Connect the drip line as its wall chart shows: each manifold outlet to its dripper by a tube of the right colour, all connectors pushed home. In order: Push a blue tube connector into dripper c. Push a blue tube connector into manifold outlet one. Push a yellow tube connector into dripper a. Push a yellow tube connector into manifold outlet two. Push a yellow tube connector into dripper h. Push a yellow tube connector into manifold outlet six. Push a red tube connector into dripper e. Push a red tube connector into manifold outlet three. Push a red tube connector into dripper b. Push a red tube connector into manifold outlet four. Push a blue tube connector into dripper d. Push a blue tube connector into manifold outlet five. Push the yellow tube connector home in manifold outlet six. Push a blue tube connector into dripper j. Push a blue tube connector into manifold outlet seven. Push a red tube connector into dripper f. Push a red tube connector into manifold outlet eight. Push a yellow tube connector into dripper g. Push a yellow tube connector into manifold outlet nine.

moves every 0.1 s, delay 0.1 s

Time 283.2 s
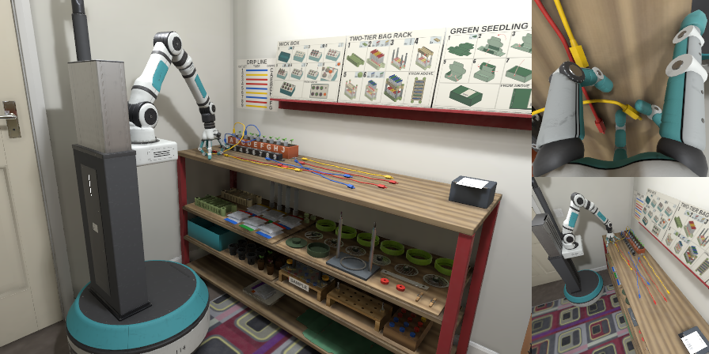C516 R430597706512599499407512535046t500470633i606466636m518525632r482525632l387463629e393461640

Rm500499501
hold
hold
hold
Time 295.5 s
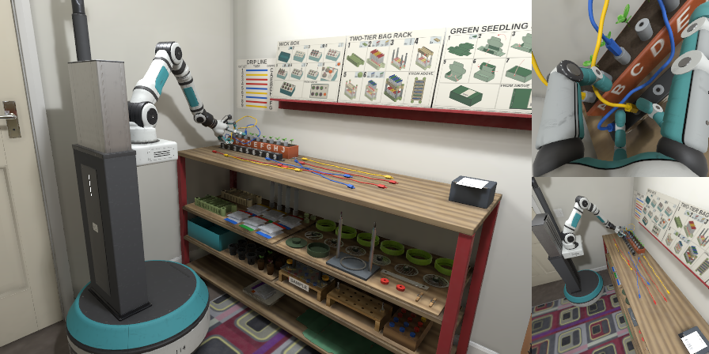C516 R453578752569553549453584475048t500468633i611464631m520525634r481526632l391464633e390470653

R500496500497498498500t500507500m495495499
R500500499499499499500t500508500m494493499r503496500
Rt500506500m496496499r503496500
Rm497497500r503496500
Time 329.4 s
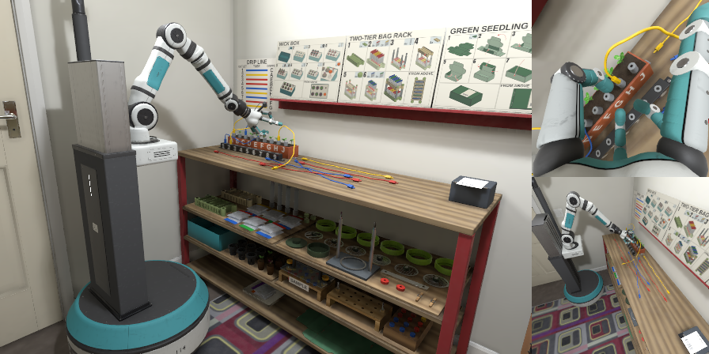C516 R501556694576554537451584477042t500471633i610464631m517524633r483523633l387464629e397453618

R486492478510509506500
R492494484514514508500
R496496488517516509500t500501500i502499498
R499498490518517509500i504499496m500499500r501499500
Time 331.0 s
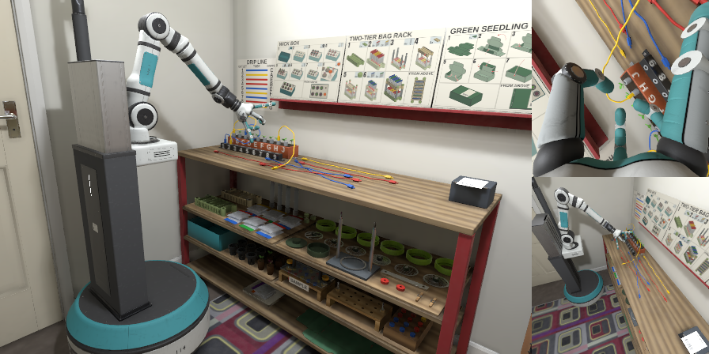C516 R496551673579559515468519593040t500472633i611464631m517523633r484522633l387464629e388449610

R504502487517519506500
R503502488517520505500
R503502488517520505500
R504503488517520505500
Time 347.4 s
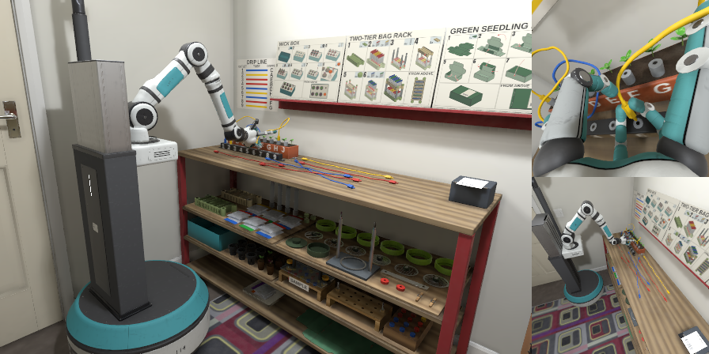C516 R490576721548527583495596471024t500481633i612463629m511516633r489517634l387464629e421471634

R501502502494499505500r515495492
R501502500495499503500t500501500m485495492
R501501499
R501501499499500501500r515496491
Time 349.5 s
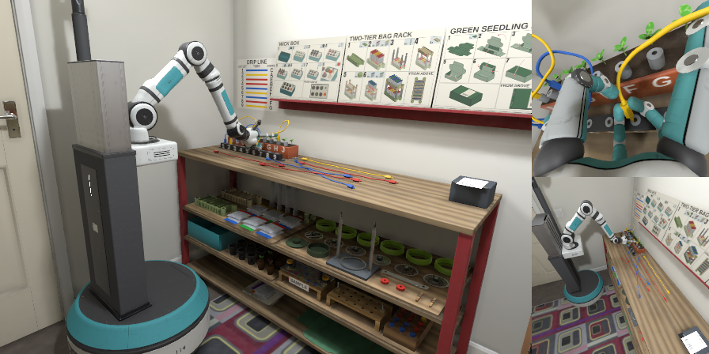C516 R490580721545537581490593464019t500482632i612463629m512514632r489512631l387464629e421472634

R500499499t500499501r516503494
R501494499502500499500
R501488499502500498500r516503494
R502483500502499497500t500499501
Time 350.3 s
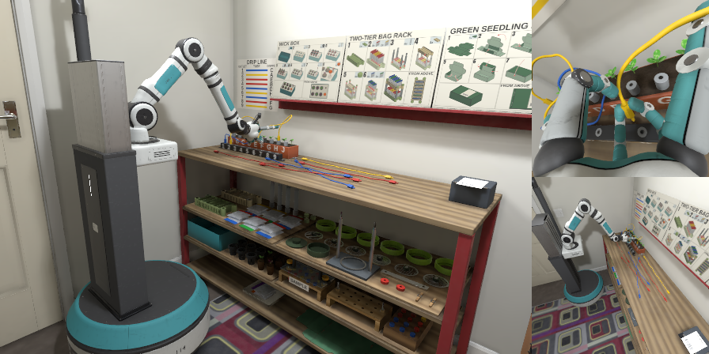C516 R493568724546528584498595469022t500482633i612463629m511516633r489515633l387464629e418468632

R515481513503499496500
R516487514503499497500r517502493
R516492515503500497500
R514497513502500497500t500499500
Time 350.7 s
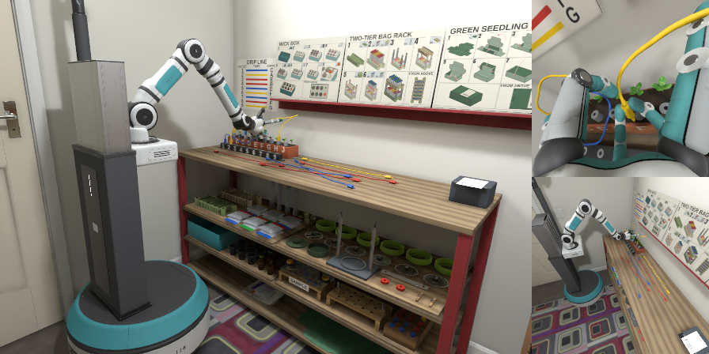C516 R500561731547522586504596473022t500482633i612463629m512516633r489516633l387464629e420471634

R509500508m483497492
R505501503
R502500501m483496491
hold
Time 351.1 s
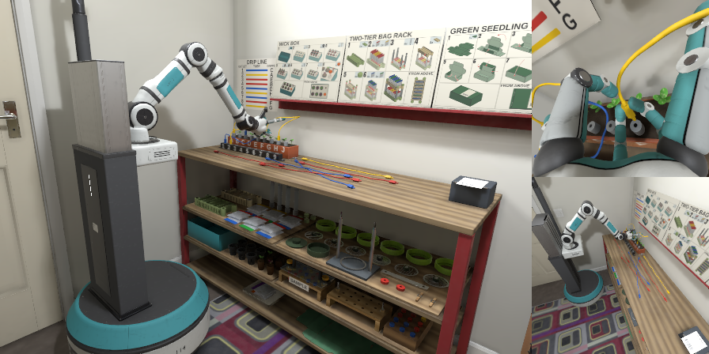C516 R503561734547521586505596474023t500481633i612463629m512516633r489516633l387464629e421473635

Rm482496491r517500493
hold
hold
Rr518500492
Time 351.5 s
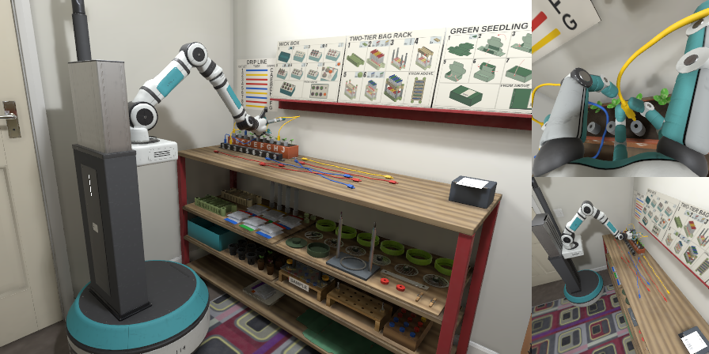C516 R502561734547521586505596474023t500481633i612463629m512516633r489516633l387464629e421473635

Rr518499492
hold
Rm482495490
hold
Rt500500501
hold
Rt500501500r518499491
Rr518498491
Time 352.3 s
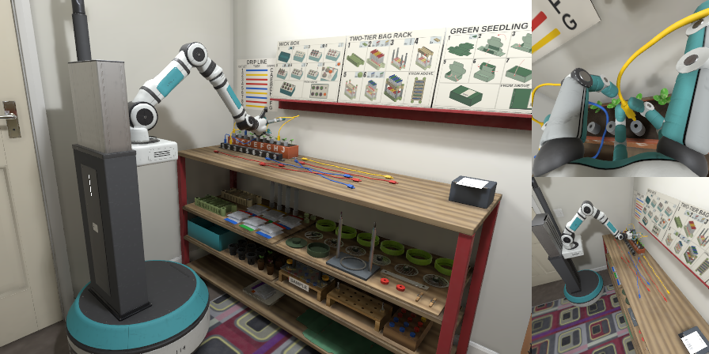C516 R502561734547521586505596474023t500481633i612463629m511516633r489516633l387464629e421473635

R499503498
R496509497
R495512497m482495490
R497509498m482495489
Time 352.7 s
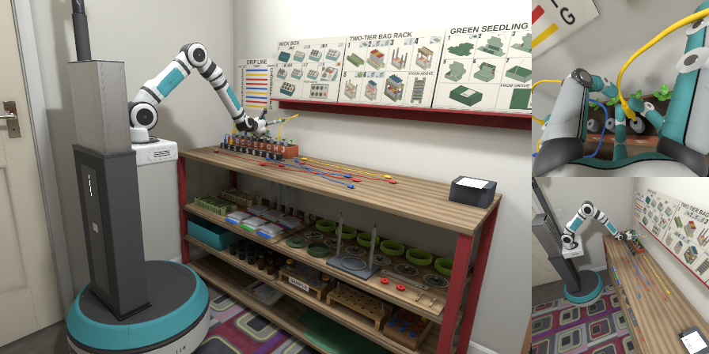C516 R501564733547521586505596474022t500481633i612463629m512516633r489516633l387464629e422474636

R500505499
R501504499r518498490
Rt500500499
R500503498
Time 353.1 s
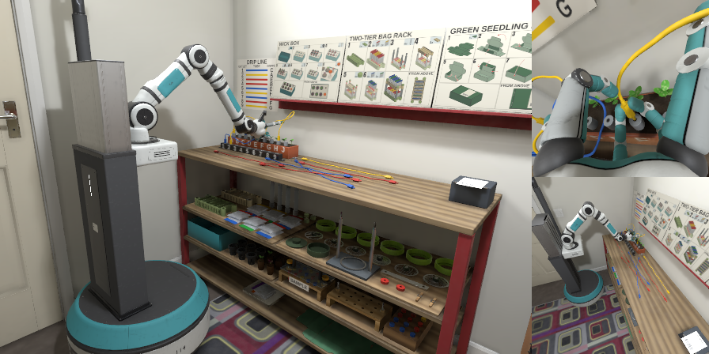C516 R501566734547521586505596474022t500481633i612463629m512515632r489515633l387464629e423475637

hold
hold
R500503496498500500500t500501499
R499503494497500500500m481496489
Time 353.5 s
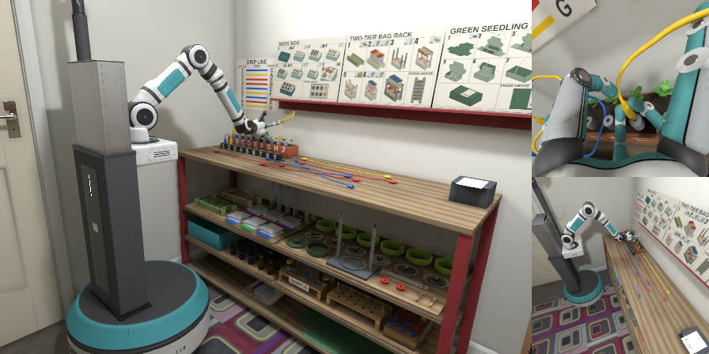C516 R501566734547521586505596474022t500481633i612463629m512514632r489515632l387464629e423475637

R499503493496500500500t500502500m481497490
R499503493496500501500t500502500
R499504493496500501500
R499504493495499500500
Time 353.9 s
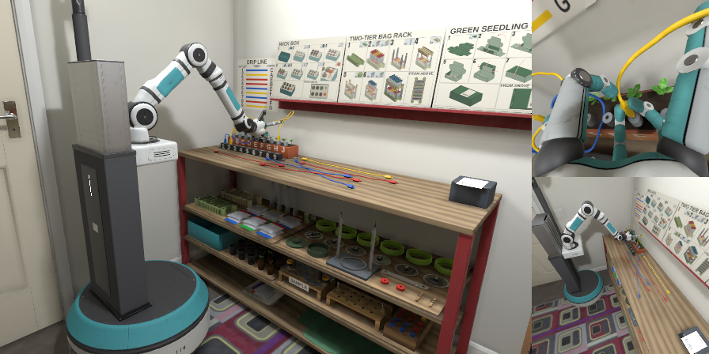C516 R500566732547525585505595469021t500481632i612463629m511514632r488514632l387464629e421473636

R499505492495499500500r518500492
R499505492495500501500
R499504495m481498490r518501492
R501502499t500499500m481499491r519502493
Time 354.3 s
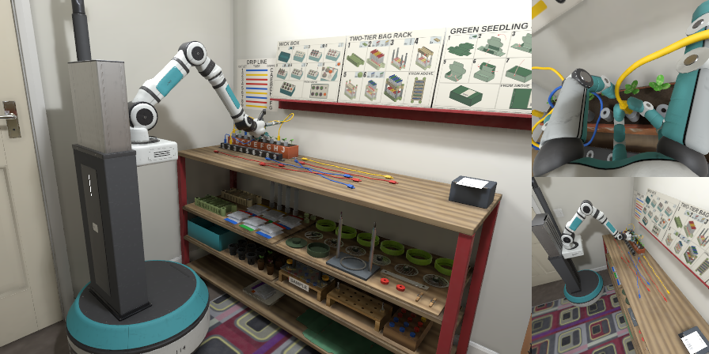C516 R500567731546530584505593464019t500482632i613463629m511514632r488513631l387464629e420471634

R501498499r519503493
R500494498
R500489497m481499491r519503493
R500487497r520503492
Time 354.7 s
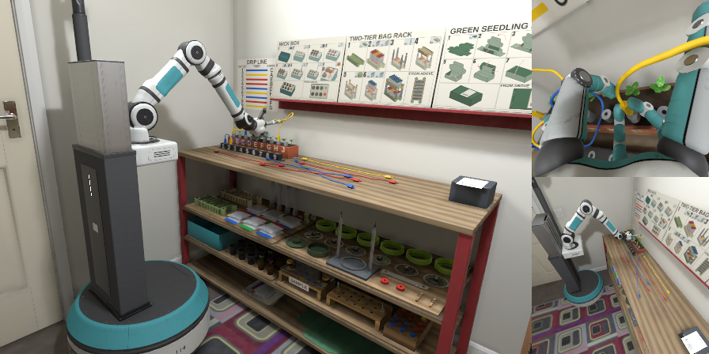C516 R500564731546531583505593463021t500481632i612463629m511515632r488514632l387464629e419470634

R501491498
Rr520503492
Rm481498491
R500500499
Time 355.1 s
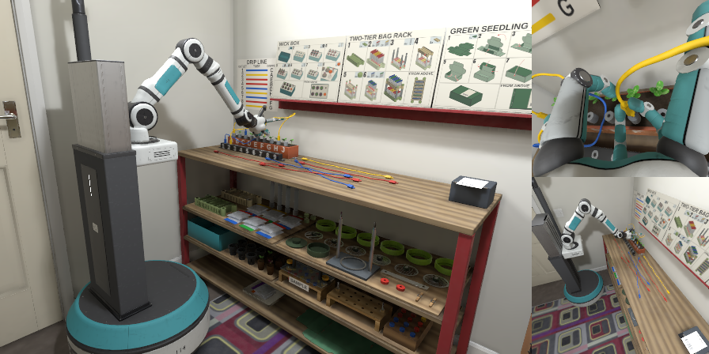C516 R500562731546531583505593463022t500481632i612463629m511516633r489516633l387464629e418469633

Rm481498491
hold
R500500498
R497500495499500501500
R494501491498501502500r519501492
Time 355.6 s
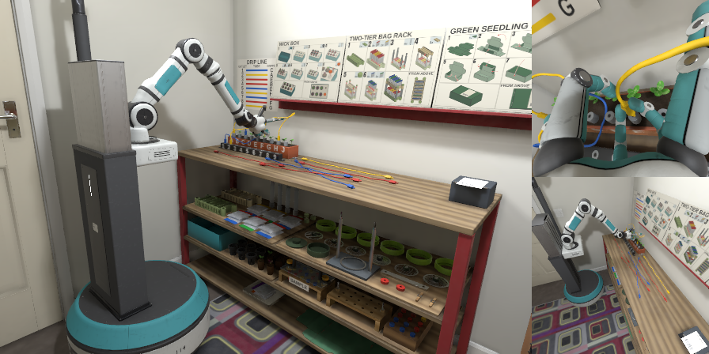C516 R500562731546531583505593463022t500481632i612463629m512516633r489516633l387464629e418468632

R489503486497502504500t500500501m481498490
R486507484496502505500
R486513483495502505500r519500492
R487518484495502505500
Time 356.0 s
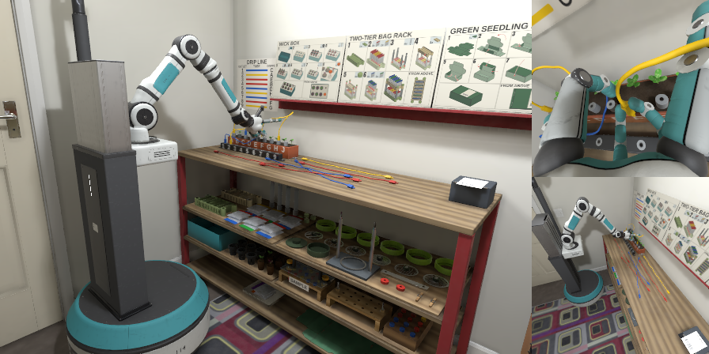C516 R495564725546538580498591458023t500481633i613463629m512516633r489516633l387464629e414465630

R490520488495502505500t500501499m480497490
R493519491496502505500
R496515494497502504500
R498510496498501502500
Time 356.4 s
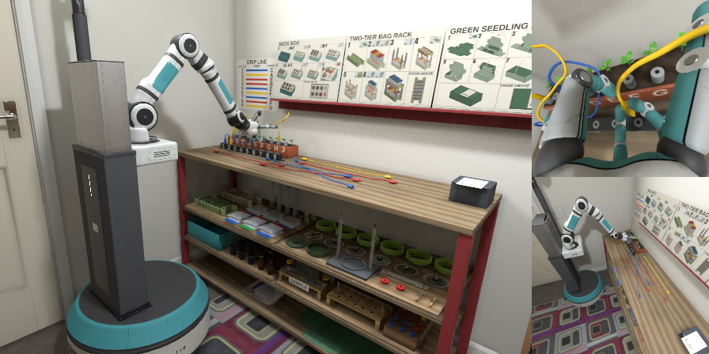C516 R490573721545546576490588453023t500481633i613463629m511516633r489516633l387464629e414465630

R500505498499500501500
Rr519499491
Rt500500499
Rm480496489
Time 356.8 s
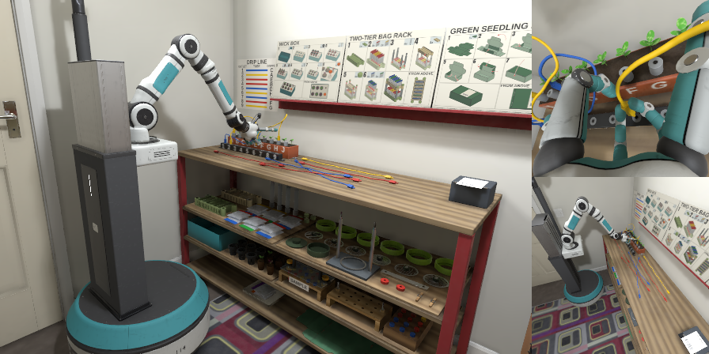C516 R490575721545548575489587452022t500482633i613463629m511516633r489516633l387464629e414465631

R501503499500501501500
R501510498502503505500
R501515498504504507500
R502512498503503504500
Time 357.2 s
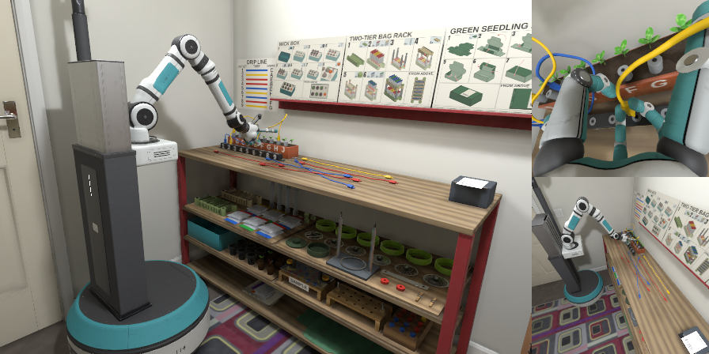C516 R490578720545549575483587454023t500481632i613463629m511516633r489516633l387464629e416467632

R501507498r519498491
R500504499t500501499
R500503499
Rm480496489
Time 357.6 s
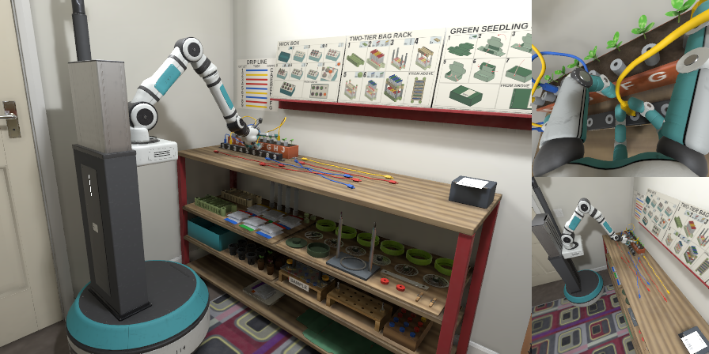C516 R490580720545548575481587455022t500481632i613463629m511515633r489516633l387464629e417468633

hold
Rt500501500
hold
R500502498
R499502496498499501500
R498502494496499501500
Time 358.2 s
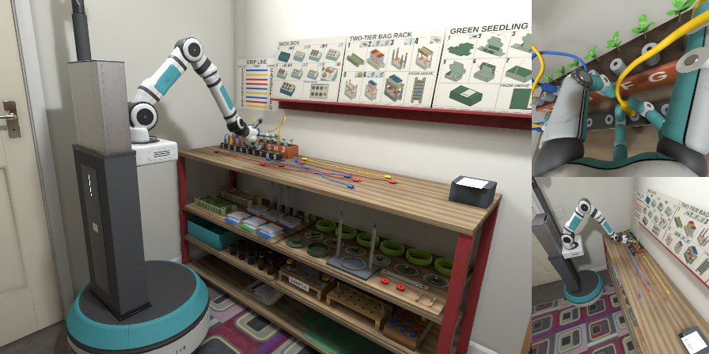C516 R490581720545549575481587454022t500481633i613463629m511515632r489515633l387464629e417468633

R498501493496499501500
R498502494496499501500
R498503494495499501500r520499491
R498503493495500501500t500499500
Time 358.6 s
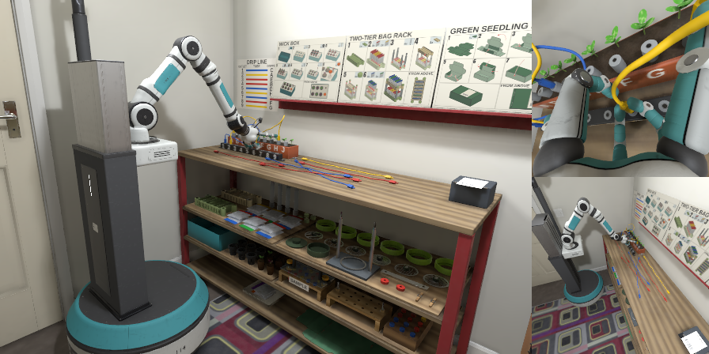C516 R489581719543554572480584449020t500482632i613463629m511514632r488514632l387464629e416467632

R498504493495500501500m480499490r520500491
R498504495495499501500r520501491
R498505497
R499505499m481500491
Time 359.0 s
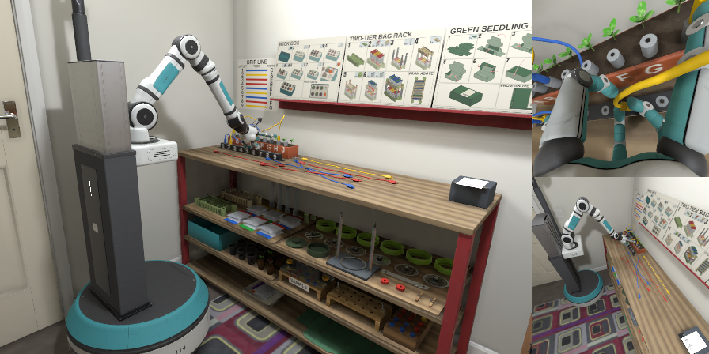C516 R488582718542558570480581445020t500481632i613463629m511513631r488513632l387464629e415466631

R501506500r520502492
R503506500m480502492r520503492
R503505498m480502493
R502505496m480503493
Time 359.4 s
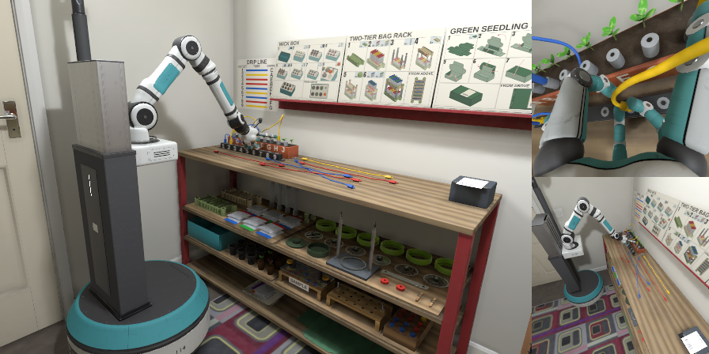C516 R489582719542559569480581444019t500481632i613463629m511513631r489513631l387464629e416467632

Rm480503494r521504493
R500505497m480503494r521505493
Rm480504494r521506494
R499505498
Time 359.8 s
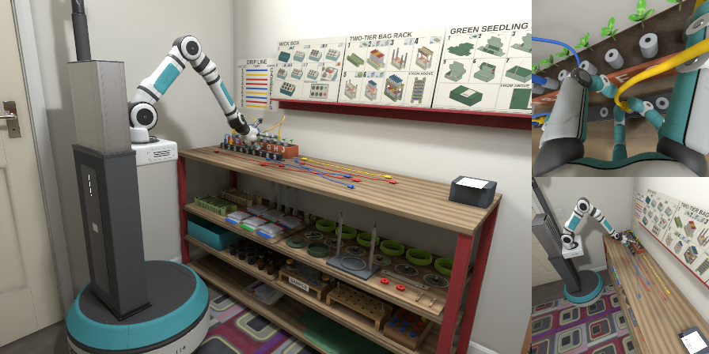C516 R489583718542559569480581444020t500481632i613463629m511513632r489513631l387464629e416467632

Rr521506494
Rm480505494r521507494
R500505497
R500504497t500498500m481508494r519510495
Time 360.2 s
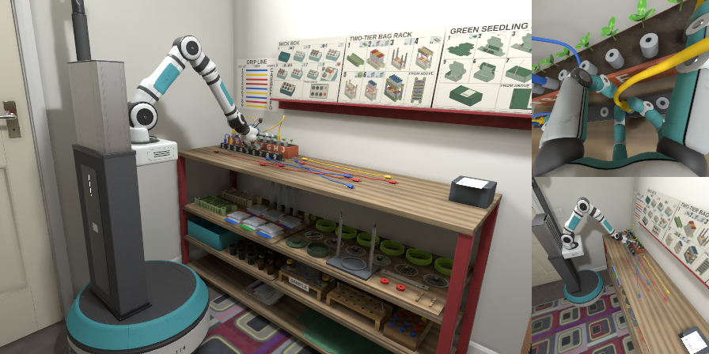C516 R489582719542559569480580444020t500481632i613463629m511514632r489513631l387464629e416467632

R500503497t500494500m483511494r517513495
R500502497t500491500m486515495r514517495
R500501497t500490501m489517496r511520496
R499501497t500493500m490516496r510519496
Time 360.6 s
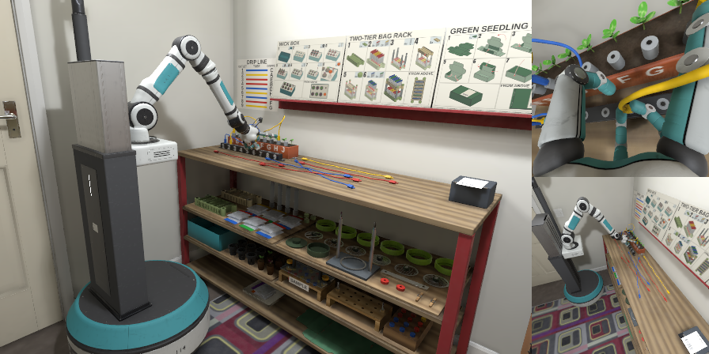C516 R489581719542558570480581444033t500474633i613463629m511521631r488520631l387464629e415466632

R499503495m490514497r509517497
R499504493m492510498r510515498
R498504493m493508499r508513500
Rm494507499r507512500
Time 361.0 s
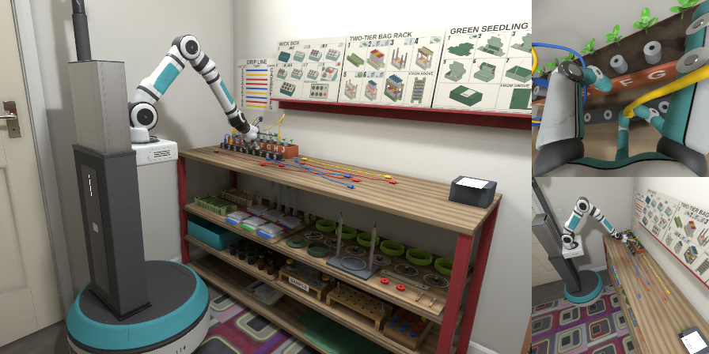C516 R489580720542558570480581445047t500469632i613463629m512530630r488528630l387464629e415466632

R498504492m494506499r506511500
Rm495505500r506509501
Rm495504500r506508501
Rm496503500r505507501
Rr505506500
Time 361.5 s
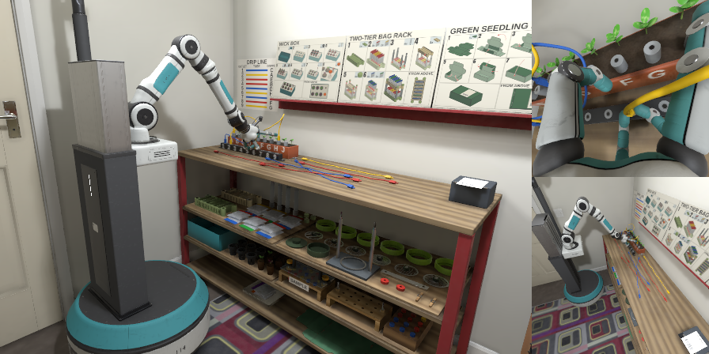C516 R489580719542558570480581444051t500469632i613463629m513531632r486533633l387464629e414466631

Rm497501499r505502499
Rm499500500r499496499
Rm501499501r495492500
Rm503499501r494492500
